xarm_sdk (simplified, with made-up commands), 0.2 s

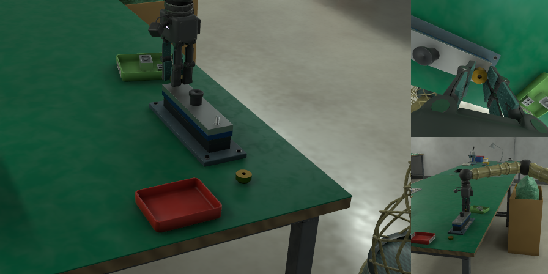R 814 -110 96, 0 0 -100, 34 -94 0, 28. Base. Camera 1085 1313 716, -21 -86 -47, -98 21 4
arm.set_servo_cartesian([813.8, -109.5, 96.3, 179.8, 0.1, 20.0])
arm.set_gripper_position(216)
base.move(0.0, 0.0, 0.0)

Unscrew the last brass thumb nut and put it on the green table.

arm.set_servo_cartesian([813.0, -109.6, 100.0, 179.8, 0.1, 26.5])
arm.set_gripper_position(3)
base.move(0.1, 0.0, 0.0)
